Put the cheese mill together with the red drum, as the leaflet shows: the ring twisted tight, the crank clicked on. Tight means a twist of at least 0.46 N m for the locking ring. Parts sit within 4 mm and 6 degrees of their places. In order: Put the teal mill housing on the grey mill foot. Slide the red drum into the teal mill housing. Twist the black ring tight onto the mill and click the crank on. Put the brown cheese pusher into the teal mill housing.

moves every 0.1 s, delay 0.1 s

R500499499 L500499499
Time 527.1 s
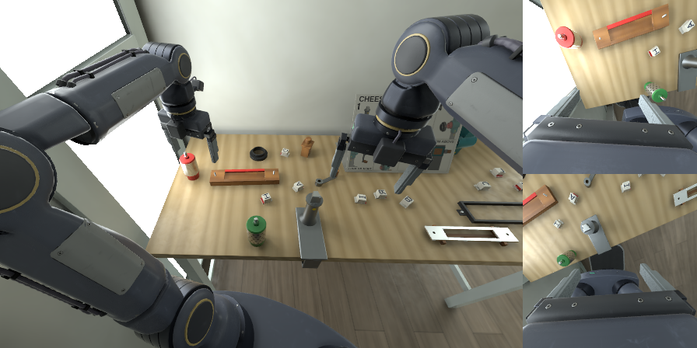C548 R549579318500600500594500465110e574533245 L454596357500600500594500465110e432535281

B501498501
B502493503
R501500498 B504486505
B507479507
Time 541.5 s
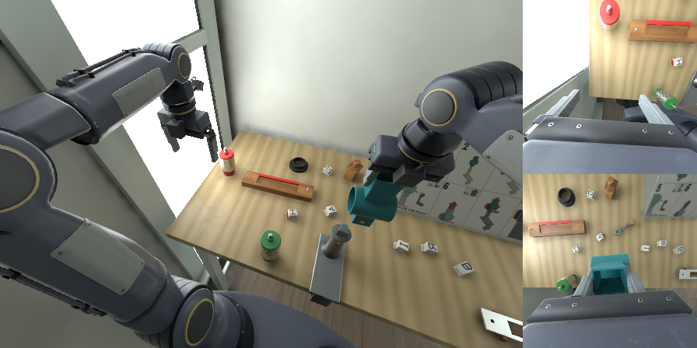C548 R560585321508597524596500471050e579534232 L454596357500600500594500465110e432535281

R487508493500503500500
R495510497
R498503498
R500500498
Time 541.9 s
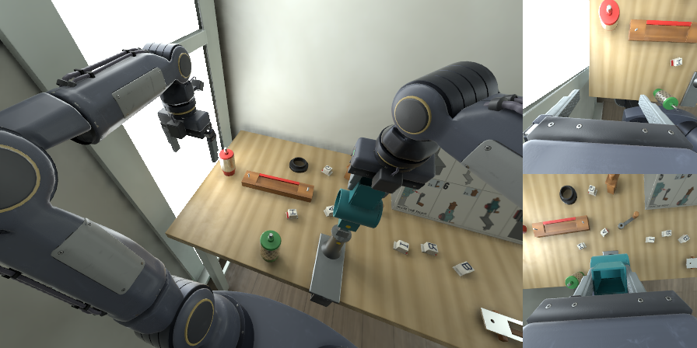C548 R552585318509597524594500466050e579534232 L454596357500600500594500465110e432535281

hold
hold
R500498499
hold
hold
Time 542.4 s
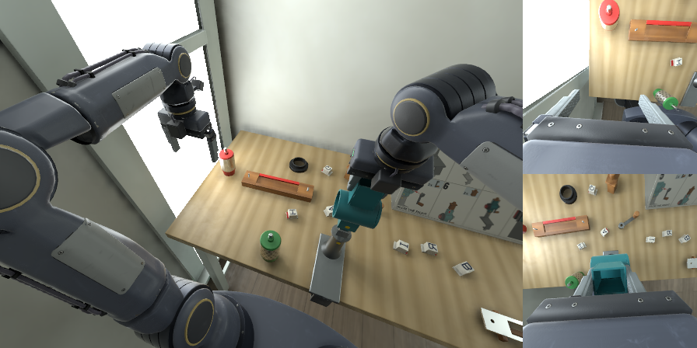C548 R552586318509597524594500466050e579534232 L454596357500600500594500465110e432535281

R500506498
R501513497
R501513497
R500510498
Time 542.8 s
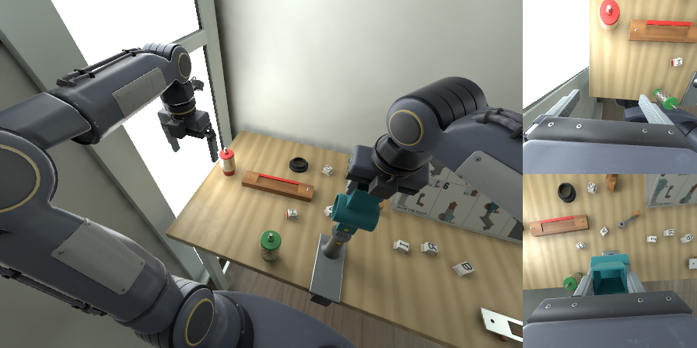C548 R553590318509597524594500466050e579534232 L454596357500600500594500465110e432535281

R500511499
R500512499
R500513498
R500512498
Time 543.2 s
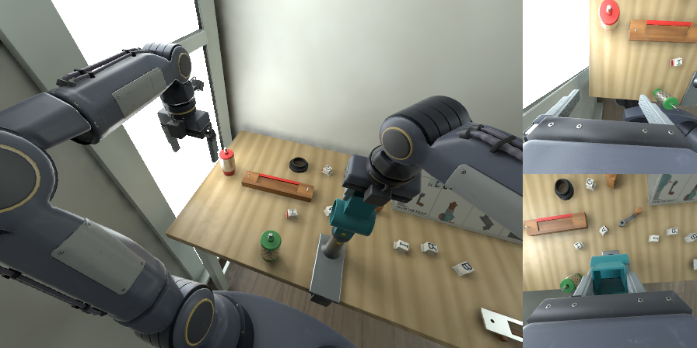C548 R553595318509597524594500466050e579534232 L454596357500600500594500465110e432535281

R500506498
R500502498
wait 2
R500499499
hold
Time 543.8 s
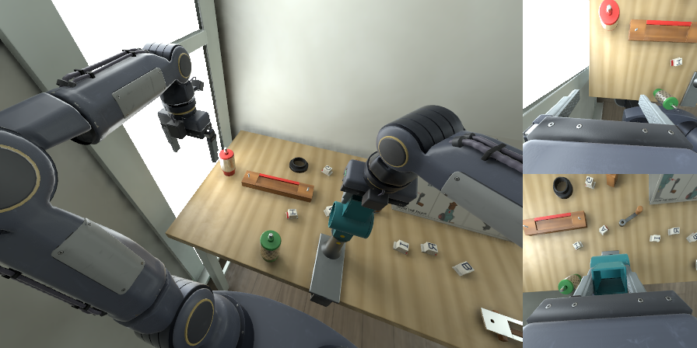C548 R553597318509597525594500466050e579534232 L454596357500600500594500465110e433535282

hold
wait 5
R500499499500500500524
hold
hold
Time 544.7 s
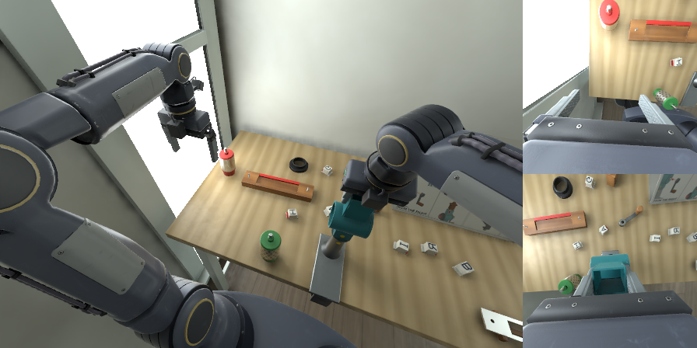C548 R553597318509597524594500466051e579534232 L454596357500600500594500465110e432535281

hold
R500500498
hold
R500496498 L500497496
R499481496 L499489486
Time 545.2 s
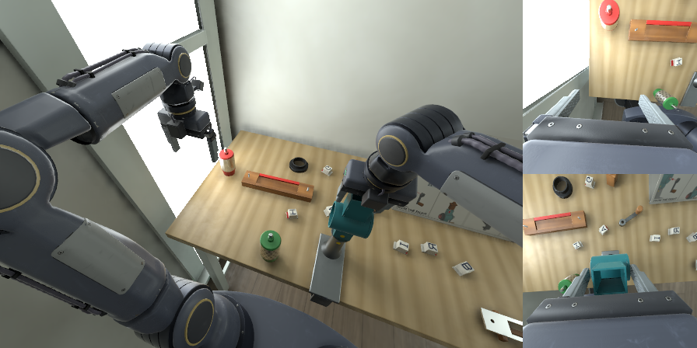C548 R553597318509597524594500466074e579534232 L454596357500600500594500465110e432535281

R497465495501500500500 L499481475
R491451500503498500500 L498473465
R484451510504496500516 L498469460
R472472524506494499500 L498467460
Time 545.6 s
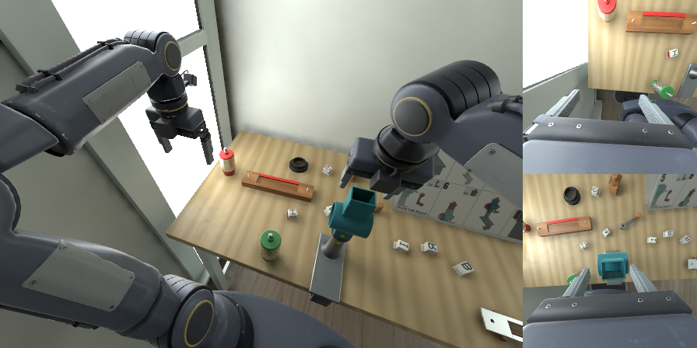C548 R550581318508596527595501468074e579534232 L453587345500600500594500465110e430535273

R462498535507493499500 L497471464
R457515540508492499500 L498477472
R456523541508493500500 L499484480
R457525540508493500500 L500492490
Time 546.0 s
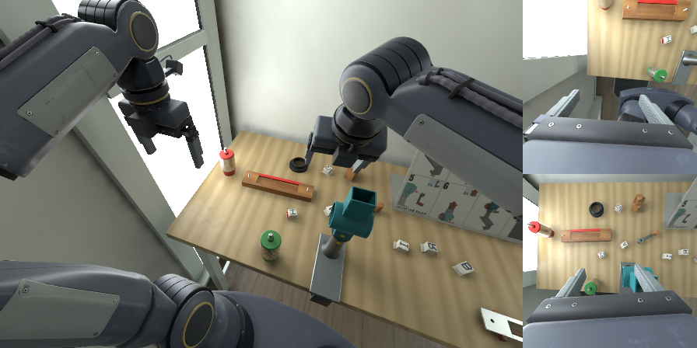C548 R534581333506593537597502478090e574533244 L452576332500600500594500465110e425537262

R457526540508493500500
R457526539508493499500
R458526539508493499500
R458525539508492500500
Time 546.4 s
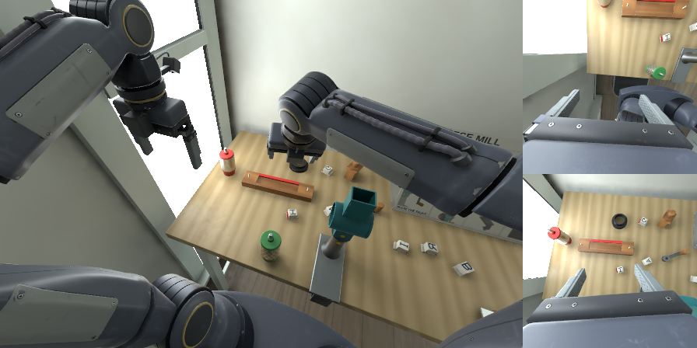C548 R515592351503588547599503488090e565535261 L452575330500600500594500465110e425538260

R458525538508492500500
R457526539508493500500
R457525539508493500500
R458525538508493500500
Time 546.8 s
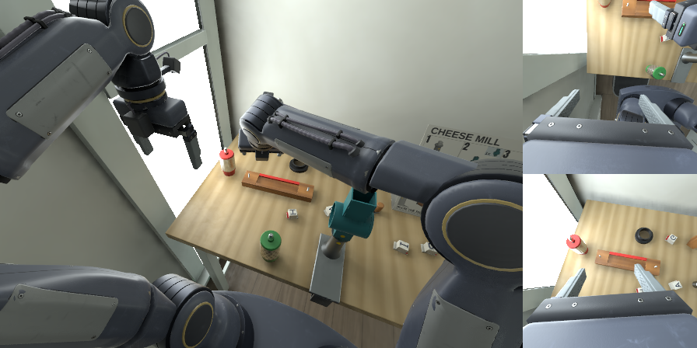C548 R496603368498582557600503499090e552541276 L452575330500600500594500465110e425538260

R458525538508493499500
R458525538508493499500
R459524537508493500500
R465521532507493500500 L501499497
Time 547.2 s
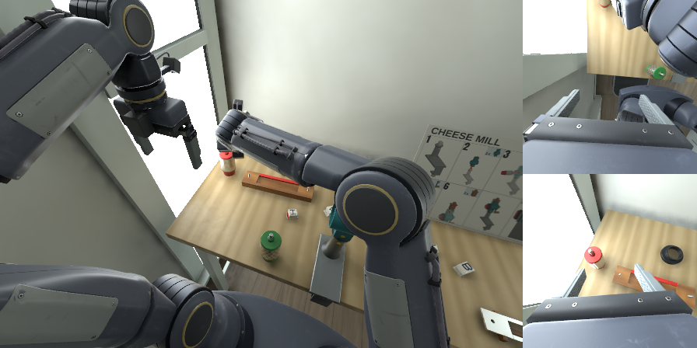C548 R478614385493576564600501510090e537553289 L452575330500600500594500465110e425538260

R471517526506495500500
R481510517505497500500 L501499498
R488506510503498500500
R495502504
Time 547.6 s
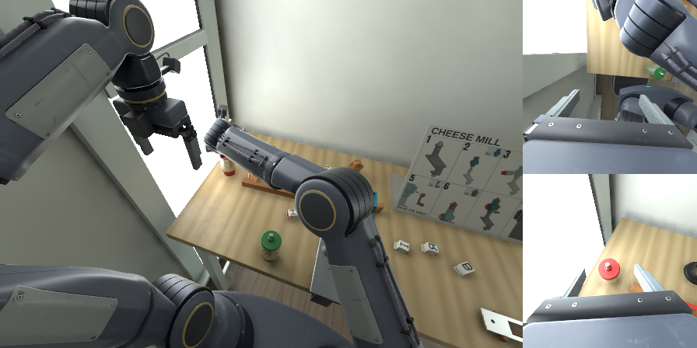C548 R467620395489571569599500516090e526565297 L452575330500600500594500465110e425538260

R499501501501499500500
hold
R501499499
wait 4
L501499498
R502499499 L502498497
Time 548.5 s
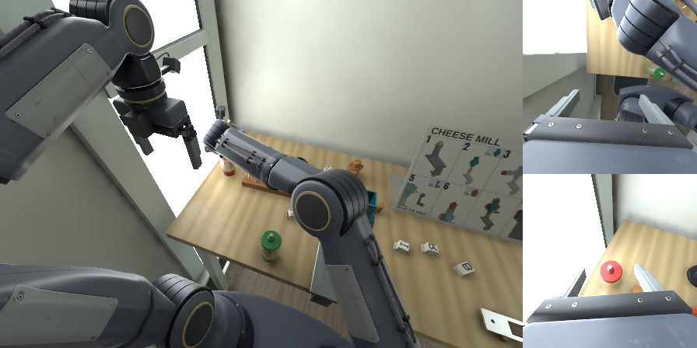C548 R466621396488571570599500517090e525567297 L452575330500600500594500465110e425538260

hold
L501499498
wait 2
R500505501
R499516506500500501500
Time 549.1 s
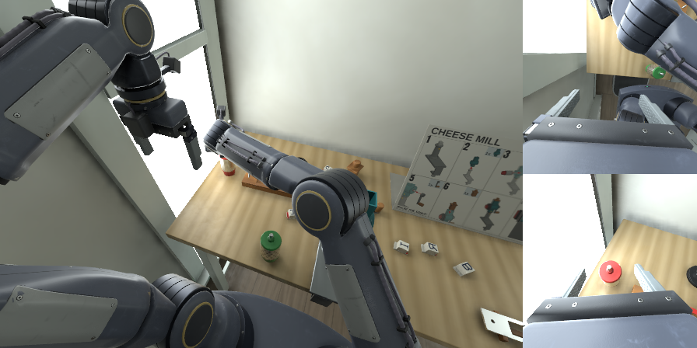C548 R466621396488571570599500517090e525567298 L453575330500600500594500465110e425538260

R499525510
R499526511
R499526510
R499525509
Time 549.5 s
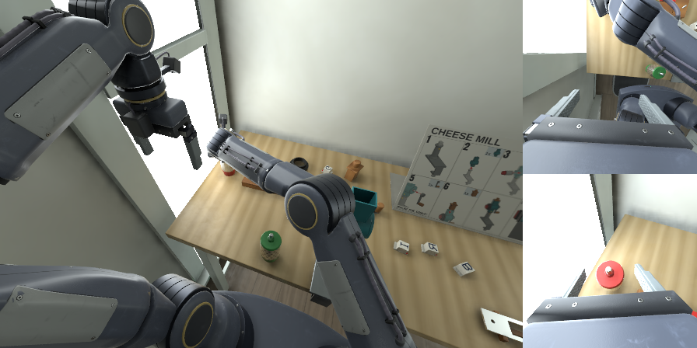C548 R465632401488571569599500517090e523573301 L453575330500600500594500465110e425538260

R499524509
R499521508
R500515505
hold
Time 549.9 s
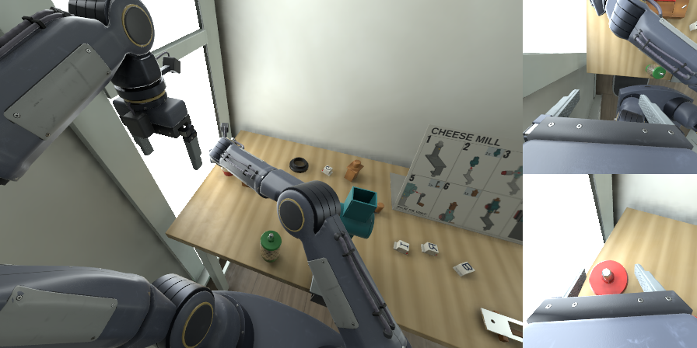C548 R465642405488571570599500517090e520582304 L453575330500600500594500465110e425538260

hold
R500498498
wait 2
R501499499500500500460
R501499499500500500460
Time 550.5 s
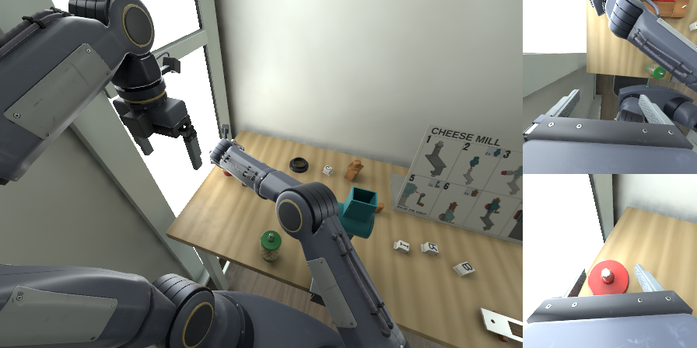C548 R465643405488571570599500517090e520583305 L453575330500600500594500465110e425538260

R501499498500500500460
R500499498500500500460
R500498499500500500460
R501499499500500500460
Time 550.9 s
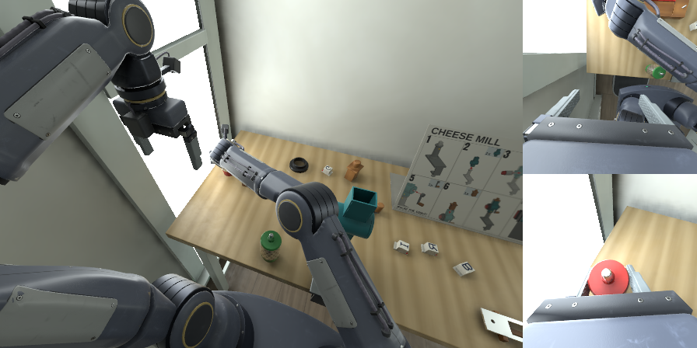C548 R465643405488571569599500517057e520583305 L453574330500600500594500465110e425538260

R501499499500500500490
R501499498500500500490
R501495498501500500490
R501479499
R500461497499501502500e507490498
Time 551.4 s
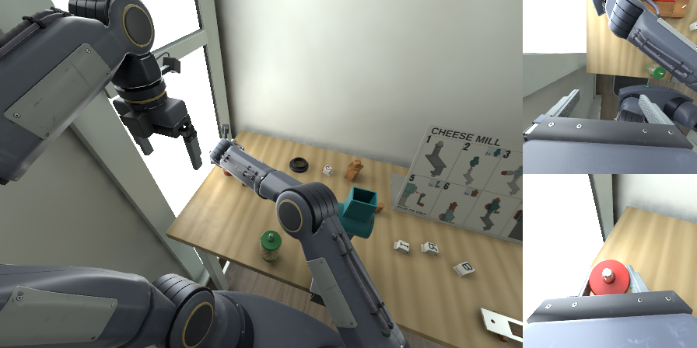C548 R465643405488571570599500517057e520583304 L453575330500600500594500465110e425538260

R501448491497503508500
R507446484495505515500
R520452477492508522500
R534464472490509526500 L505500499500500498466
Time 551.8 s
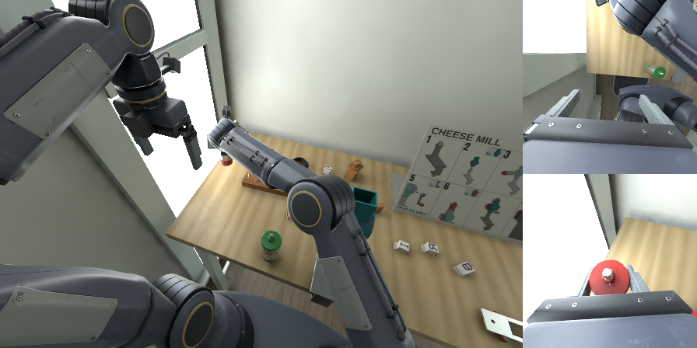C548 R466623402482572568598513512057e527573302 L453575330500600500594500465110e425538260

R544471471490509527500 L517502505498498489500
R547475470490509526500 L531504510496496480500
R548478471490509525500 L542506514495495473500
R548477471491509525500 L548506516495494468500
